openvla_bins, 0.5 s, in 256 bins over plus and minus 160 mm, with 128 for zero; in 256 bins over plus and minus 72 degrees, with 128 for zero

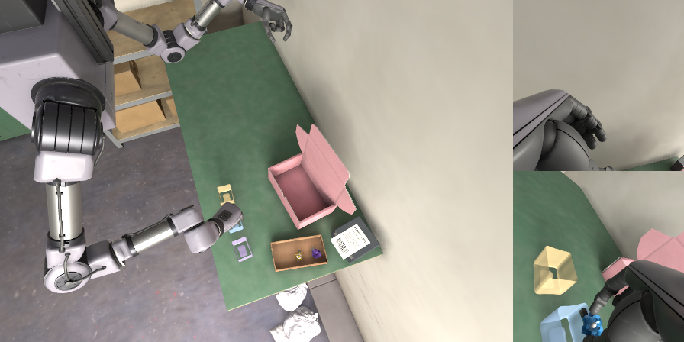R -87 171 1008, 21 37 90, 46 -86 25, 13, tips 14 28 124, 22 67 125, 5 45 63, -12 42 56, -28 39 52. L 79 -466 971, 22 96 17, -97 24 -8, 31, tips 15 -24 124, 23 -70 125, 5 -70 125, -11 -40 66, -27 -37 59. Base. Camera 1057, -3 -44 -90

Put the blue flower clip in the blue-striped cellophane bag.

129 139 148 128 128 129 0 128 128 128 128 128 128 128 128 128 128 128 128 128 129 128 128 128 128 128 128 128 82 128 128 128 128 128 128 128 128 128 128 128 128 128 128 128 128 128 128
